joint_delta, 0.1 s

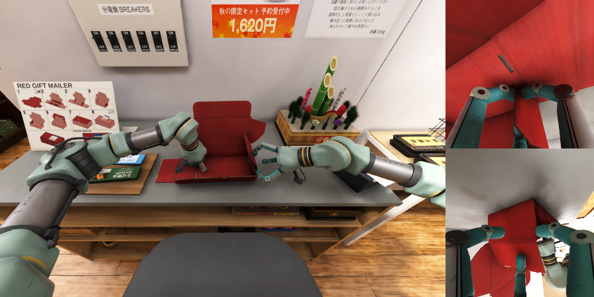R joints 72 61 -81 120 -108 39 111, 500 -134 73, 40 71 -57, -56 69 47, 58, tips 0 -35 137, 33 18 137, -31 20 137. L joints 78 29 -80 99 -143 104 130, 549 97 2, 22 -8 -97, -6 99 -10, 2, tips 0 11 131, 4 -6 131, -7 -4 132. Torso joints 255. Base. Head 0 42. Camera 106 -2 498, 74 0 -67, 0 -100 0

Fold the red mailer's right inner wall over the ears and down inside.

R510489496485519515476499t500499501i498500500m499500500 L489499498495500490497498t500494498i496506495m508504495 B500500500
